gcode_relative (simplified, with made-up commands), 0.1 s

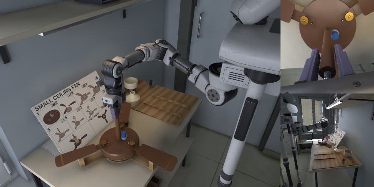R 606 279 1029, 0 0 -100, 15 -99 0, 29. Base. Camera 102 836 1624, 46 -69 -55, -84 -54 -2

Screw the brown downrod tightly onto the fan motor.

G91 G1 X0.0 Y0.0 Z0.0 A0.0 B0.0 C12.5 S28.5
